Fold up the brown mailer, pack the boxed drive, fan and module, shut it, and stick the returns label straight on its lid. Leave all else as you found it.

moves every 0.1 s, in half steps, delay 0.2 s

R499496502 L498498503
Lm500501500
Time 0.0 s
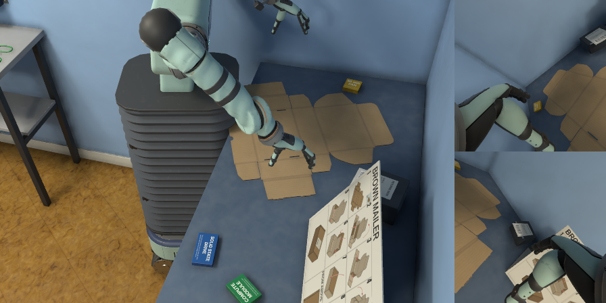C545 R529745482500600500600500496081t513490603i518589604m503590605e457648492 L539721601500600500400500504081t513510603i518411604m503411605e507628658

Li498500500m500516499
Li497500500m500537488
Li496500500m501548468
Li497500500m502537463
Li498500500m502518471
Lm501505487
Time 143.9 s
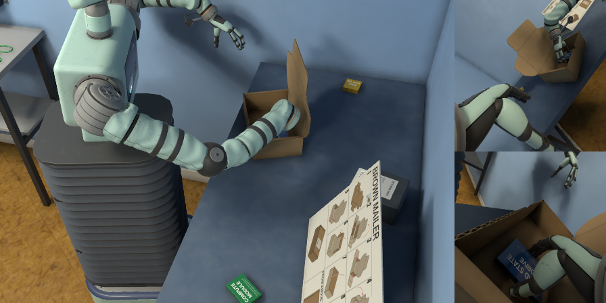C545 R524792556500600500490500600070t513498605i518581606m503580605e477740484 L490758641516598492411517543081t513510603i517413605m504410605e394727678

hold
hold
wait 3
R498478496
R497446498
R498424499
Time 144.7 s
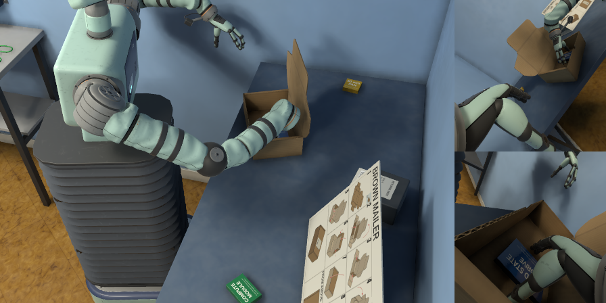C545 R524791556500600500490500600081t513490603i518589604m503590605e477740484 L490758641516598492411517543081t513510603i517413605m504410605e394727677

R498420499
R497418498
R497418498
R490436477502508501500 L504496498
R477466440503522500500 L514496498502500501500
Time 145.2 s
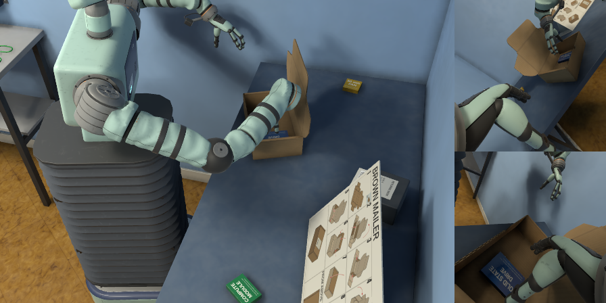C545 R524771556501600500490500600081t513490603i518589604m503590605e481733479 L490758641516598492411518543081t513510603i517413605m504410605e394727678

R469486412504528498500 L521496498
R465492404506530499500 L524494498502500501500e532502504
R464494405506532499500 L524494498502500501500
R465492406504532498500 L523498500502500501500
R465494406504532498500 L523498500502500501500
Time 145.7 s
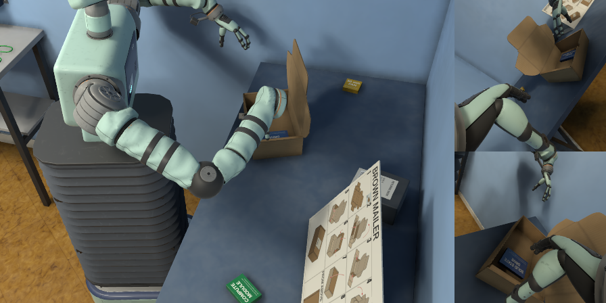C545 R518763537503600503513497599081t513490603i518589604m503590605e475731458 L495758641514599493411516543081t513510603i517413605m504410605e399726679

R465494406504532498500 L523496500502500501500
R465492406503532500500 L523494500502500501500
R465492406503530500500 L523496500
R465494406504530498500e412478434 L524496498500500503500
R464494408504532498500e409472442 L523496500
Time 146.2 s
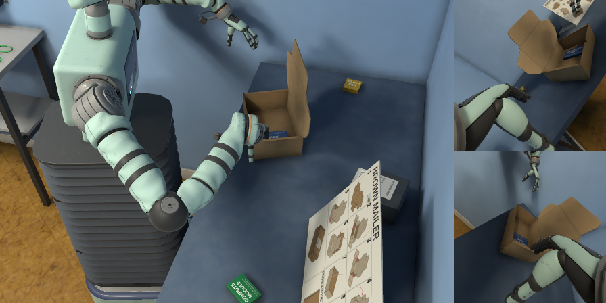C545 R508762512506600505543493590081t513490603i518589604m503590605e455729433 L502758641513599494411514544081t513510603i517413605m504410605e408725680

R466492409506532499500e407458448 L523498500502500501500
R466492409504532498500e406446455 L523498500
R467492408504532498500e408436463 L523496500502500501500
R464492408504530498500e410424473 L523496500
R464492408504532498500e418410483 L523496500502500501500
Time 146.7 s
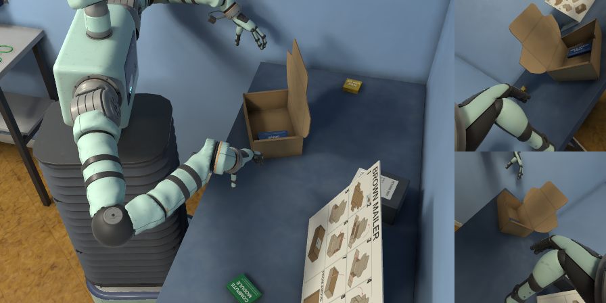C545 R499760486511599507568487572081t513490603i518589604m503590605e429718416 L509758641510599495411512544081t513510603i517413605m504410605e416724680

R466494409504532498500e422418494 L523498500502500501500e517500500
R466494412503530500500e417460500 L524498501502500501500e529502494
R466494409503532500500 L524496501502500504500e529504494
R471494426501526498500 L516496499
R483496462 L506496499
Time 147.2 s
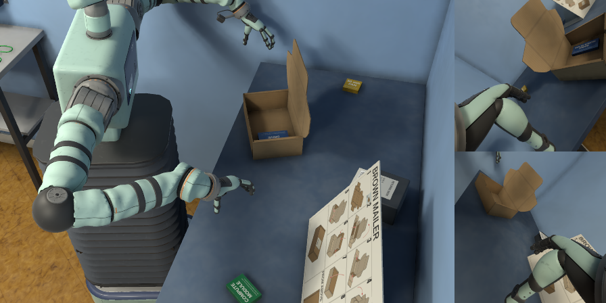C545 R490758461515599508586483548081t513490603i518589604m503590605e405699412 L516758641508600496411509544081t513510603i517413605m504410605e424724679

R496500489500504500500
R498500499
hold
hold
hold
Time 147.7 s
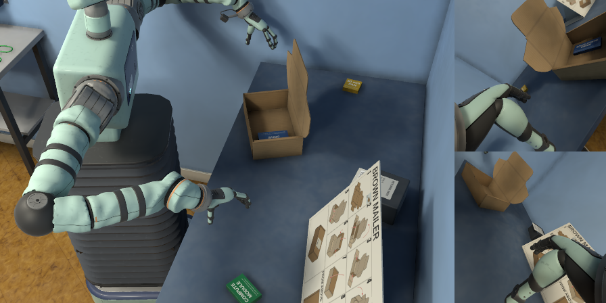C545 R488758454516598507590482541081t513490603i518589604m503590605e394703413 L518758641507600496411508544081t513510603i517413605m504410605e427724678

R496498499
R497496498
hold
R497498500
hold
hold
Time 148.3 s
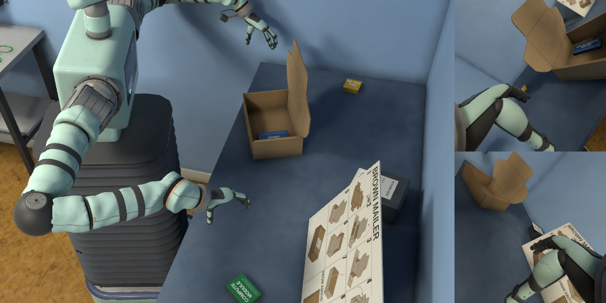C545 R487758454516598507590482540081t513490603i518589604m503590605e394703413 L518758641508600496411508544081t513510603i517413605m504410605e426724678

Le501538486
Le506574469
Le508584459
Le514582451
Le519576444
Le524570441
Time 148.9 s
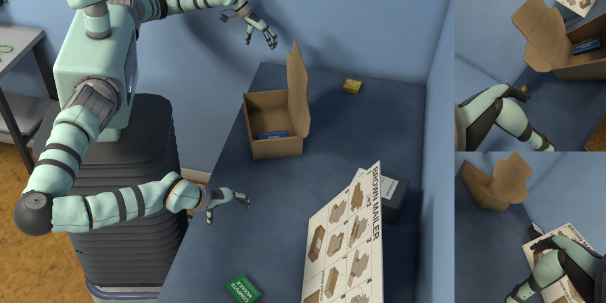C545 R487758454516598507590482540081t513490603i518589604m503590605e394703413 L518758641508600496411509544081t513510603i517413605m504410605e428737673

L497496500e525558444
Le515530466
hold
hold
hold
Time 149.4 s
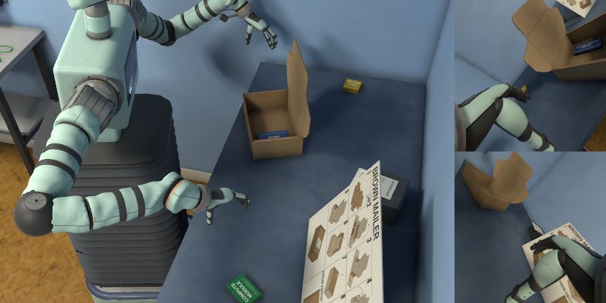C545 R487758454516598507590483540081t513490603i518589604m503590605e394703413 L518758641508600496411509544081t513510603i517413605m504410605e433753659

L499498502
L498498503 B500500499
L494498505 B500501497
L490498507500498500500 B500501495
L488498509 B500501493
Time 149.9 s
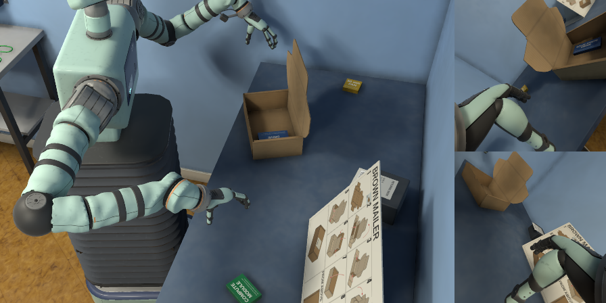C545 R487758453516598507590482540081t513490603i518589604m503590605e394703413 L518758641508600496411508545081t513510603i517413605m504410605e433753659

L487496510500496500500 B500502492
L486496512 B500502491
L484498515498496499500 B500502489
L482498517498494499500 B500502488
L480498517500494500500 B500503487
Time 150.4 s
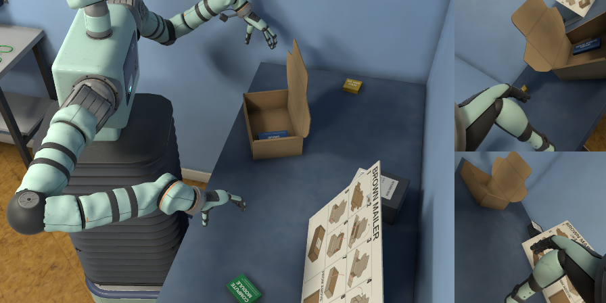C545 R484758452516598507591482538081t513490603i518589604m503590605e390703414 L518758641508600496411508545081t513510603i517413605m504410605e433753660

L478496519500494500500 B500503485
L476498522500494500500 B500503484
L476498522500494500500 B500503483
L475498524500492500500e475504504 B500504481
L474498525502492501500e473504502 B500504480
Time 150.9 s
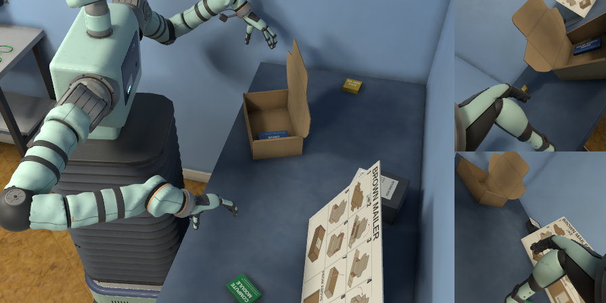C545 R479758449517598506593482533081t513490603i518589604m503590605e383703417 L518758641508600496411509544081t513510603i517413605m504410605e433753662

L471498526502492501500e471502506 B500504480
L470498527500492500500 B500504480
L468496529500490500500 B500504479
L468496529500490500500 B500504477
L467498528500492500500 B500505477
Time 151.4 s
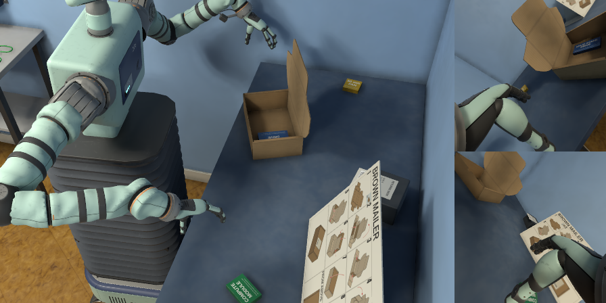C545 R471758445517598504595482525081t513490603i518589604m503590605e373703420 L517758642508600496411509544081t513510603i517413605m504410605e433754663

L467498528500492500500 B500505477
R499496502 L467498530500490500500e464504501 B500504477
L467496530500490500500e464504501 B500504476
L467496530500490500500e463500502 B500505476
L467498530500490500500e462500504 B500505476
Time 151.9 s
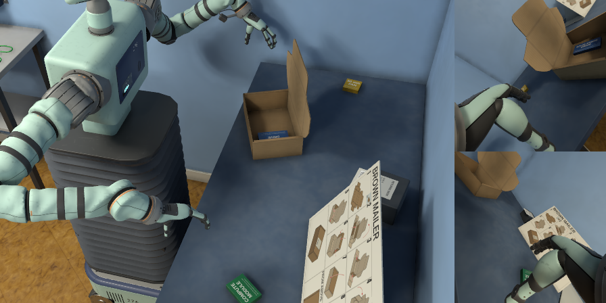C545 R461758442517598503597482516081t513490603i518589604m503590605e362703426 L517758642508600496411509544081t513510603i517413605m504410605e433754664

L467498530500490500500e462500504 B500505476
L467498530502492501500e463500502 B500505477
L468498529502492501500 B500504477
L470498527500490500500 B501504478
L470498527500490500500 B501504478
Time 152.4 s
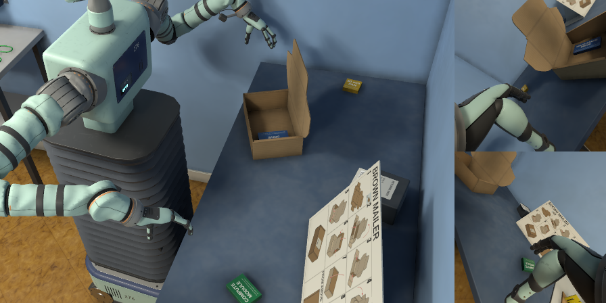C545 R451758439518598501598482507081t513490603i518589604m503590605e351703433 L517758642508600497411509544081t513510603i517413605m504410605e433755664

L472498527499492502500 B500504479
L472498527500492500500 B500504480
L471498526500492500500e468502496 B500504480
L474498525500492500500e471502496 B500504481
L476498522500494500500e474498498 B500504482
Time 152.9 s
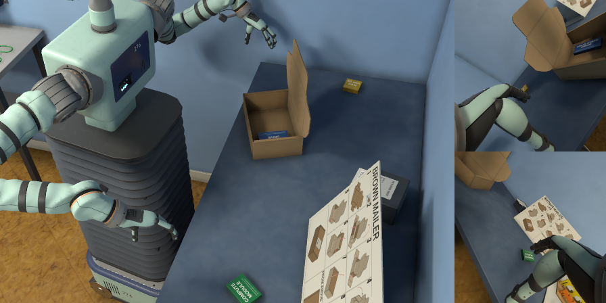C545 R442758437518598500598482499081t513490603i518589604m503590605e341703439 L517758642509600496411509544081t513510603i517413605m504410605e433754664

L478498519502494501500e476498499 B500503483
L480498520502494501500 B500503485
L481498518500494500500 B500503486
L482498517500494500500 B500503487
L484498515500496500500 B500502489
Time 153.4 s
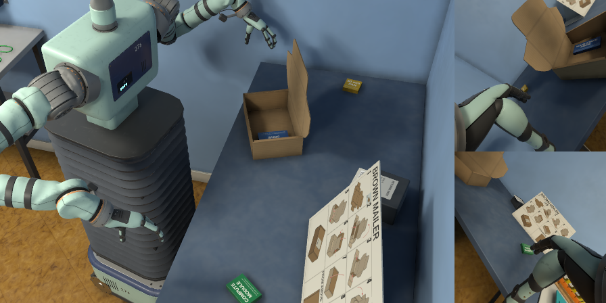C545 R435758436518598499598482492081t513490603i518589604m503590605e334703445 L517758642508600497411509544081t513510603i517413605m504410605e433754663

L488498513500496500500 B500502490
L490498510 B500502491
L491498508499498502500 B500501493
L492498507499498502500 B500501495
L495496504500498500500 B500501497
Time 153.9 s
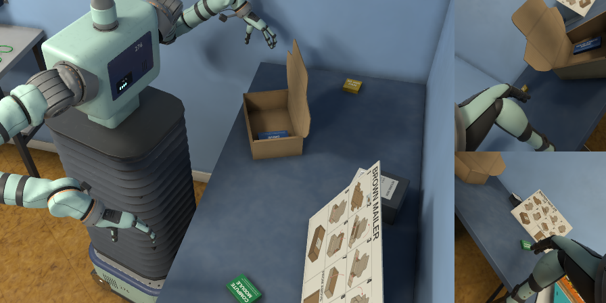C545 R430758436518598498598482489081t513490603i518589604m503590605e330703450 L517758642508600497411509544081t513510603i517413605m504410605e433754662

L498498503 B500500498
hold
hold
hold
hold
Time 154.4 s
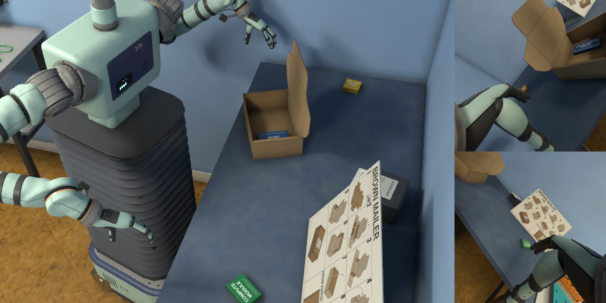C545 R429758436517598498598482487081t513490603i518589604m503590605e328703451 L517758642508600496411509544081t513510603i517413605m504410605e433753662

L540504493
L580510483500500503500e584506501
L594510478e596506495
L597510478502498501500e594504488
L594510478503498502500e592502484
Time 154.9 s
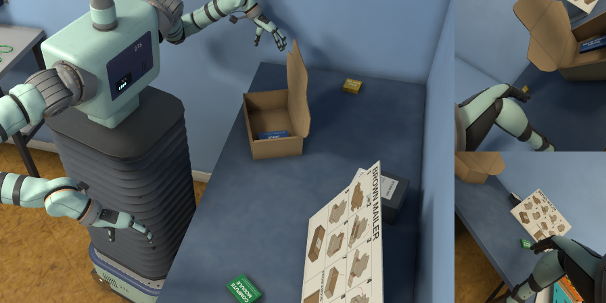C545 R429758436518598498598482487081t513490603i518589604m503590605e328703451 L528760639506600496411507544081t513510603i517413605m504410605e442754663

L592508477e590498477
L592508477502498501500e586496472
L593510480e584494468
L593510480e580492463
L594508478502498501500e581486458
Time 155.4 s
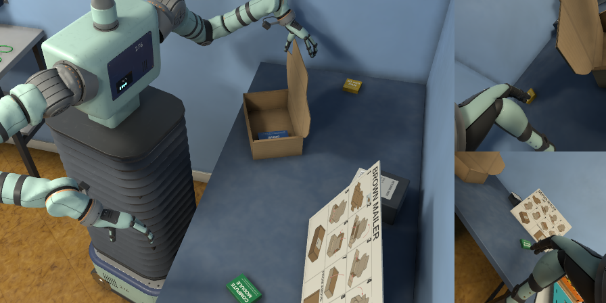C545 R429758436517598498598482487081t513490603i518589604m503590605e329703451 L554763633503600498410504543081t513510603i517413605m504410605e467753658

L592508477e579480454
L591510478503500500500e577478450
L591508478503500500500
L591510478502498501500
L587518480
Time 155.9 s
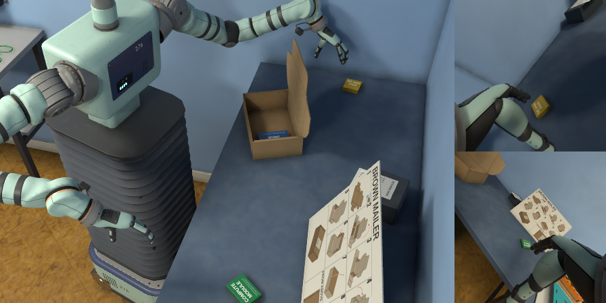C545 R429758436517598498598483487081t513490603i518589604m503590605e329702451 L581767627501600499410501543081t513510603i517413605m504410605e490749646

L578532483501498498500
L548558489
L518574496
L503550500501500498500
hold
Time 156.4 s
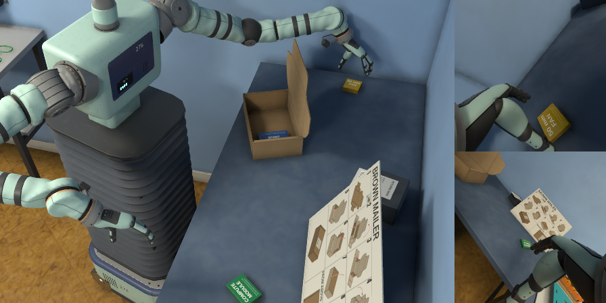C545 R429758436517598498598483487081t513490603i518589604m503590605e328703451 L600779623499600499409500542081t513510603i517413605m504410605e507739632

hold
hold
hold
hold
L500498500
hold
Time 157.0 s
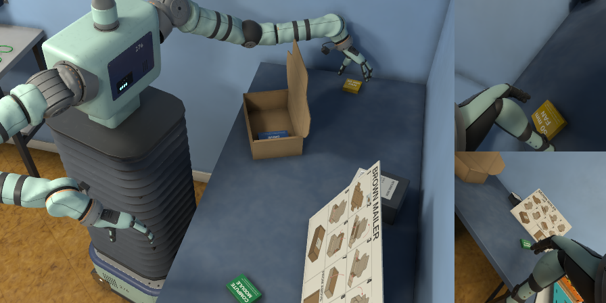C545 R429758436517598498598482487081t513490603i518589604m503590605e328703451 L600783623500600500409500542081t513510603i517413605m504410605e507739630

hold
hold
L498514499500502500500t500491502i500505501m500505500
L498534496500504500500i500505501
L498536496t500492501i500503500
L497530500t500495500i500499499m500505500
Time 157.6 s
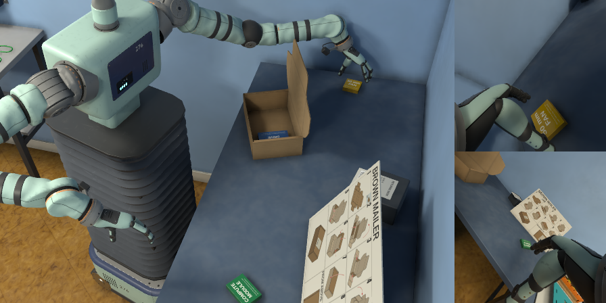C545 R429758436517598498598482487081t513490603i518589604m503590605e328703451 L600785622500600500409500543081t513509604i517414605m504411605e508739629

L497516500m500505500
Lt500497500i501496499
Lt500496500i501492498m500505500
Lt500496500m500505500
Lt500496500i500494498m500505500
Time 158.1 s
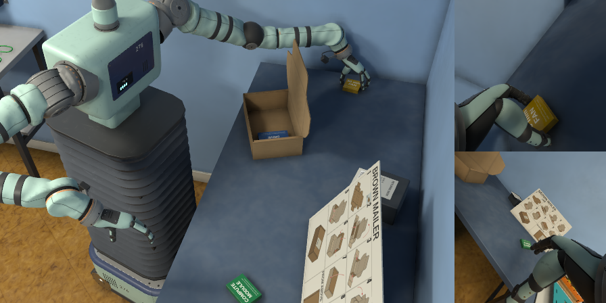C545 R429758436517598498598482488081t513490603i518589604m503590605e328703451 L600792622500600500410500544068t513500605i517421607m504419605e508739627

Lt500496500m500505500
Lt500496500m500505500
Lt500496500m500505500
Lm500505500
Lt500499500i500504501m500501500
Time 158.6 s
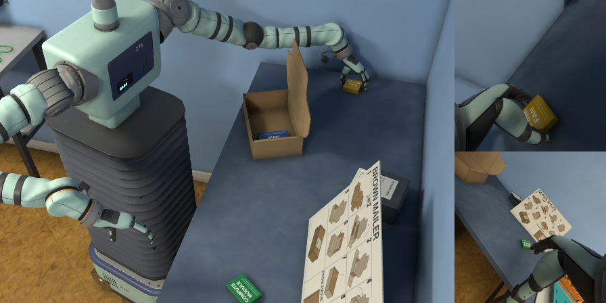C545 R429758436517598498598482487081t513490603i518589604m503590605e328703451 L600792622500600500410500544063t513495605i518413605m504425605e508739627

Lt500493500i500508502m500502500
Lt500487499i500511502m500503499
Lt500487499i500509502m500504499
Lt500488499i500507501m500507499
Lm500510499
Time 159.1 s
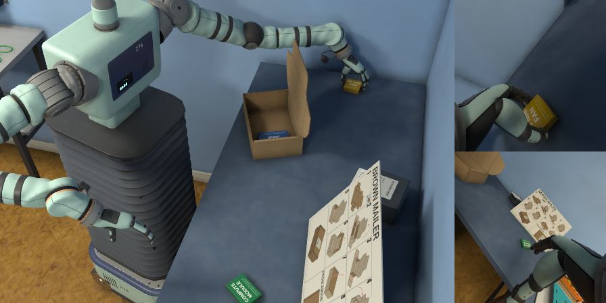C545 R429758436517598498598482488081t513490603i518589604m503590605e328703451 L600792622500600500410500544056t513491605i518420606m504427606e508739627

Li500504500m500511499
hold
Lt499489499
hold
L496490502
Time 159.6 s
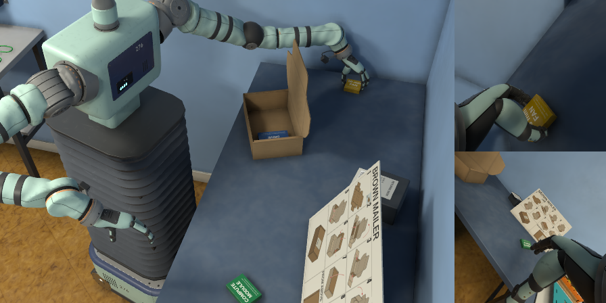C545 R429758436517598498598482487081t513490603i518589604m503590605e328703451 L600792622500600500410500544051t514490605i518425607m503427605e508739627

L490454503
L482418504
L457414508
L432426511500502500500
L416440515
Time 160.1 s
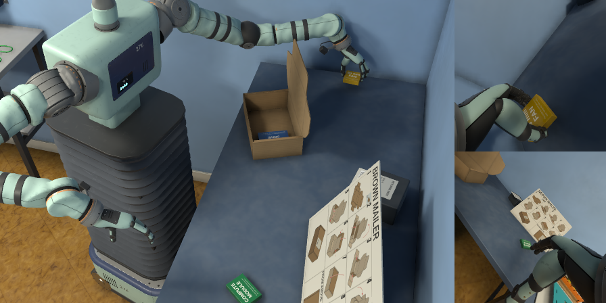C545 R429758436517598498598483487081t513490603i518589604m503590605e328703451 L597780622500600500410500543051t513490605i518425607m503427605e506741631

L412450517e439528552
L407464520e436526549
L403476522e427522550
L402484524e423518550
L401488526e421514546
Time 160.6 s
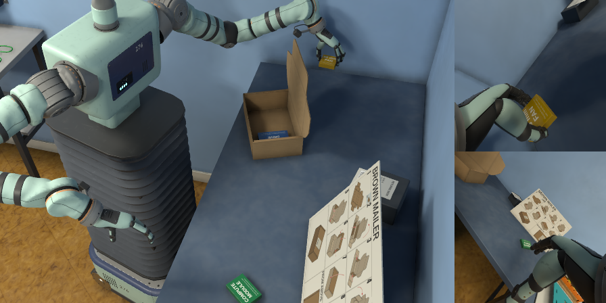C545 R429758436517598498598483488081t513490603i518589604m503590605e328703451 L574767627501600501410501544051t513490605i518425607m503427605e489749646

L400490527e417510540
L401490526e414506538
L401492526t498489499m501509499e412502534
L402492521499504502500e411500528
L403492502499512502500e419498522
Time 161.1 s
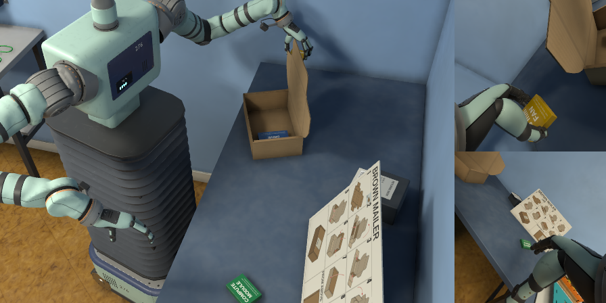C545 R429758436517598498598482488081t513490603i518589604m503590605e329702450 L549764633501600500410501544051t513490605i518425607m503427605e466753658

L408492483500522503500e428496516
L424494465500530503500e450494510
L440496453498534503500e471494506
L452498447498534503500
L460498443499536502500
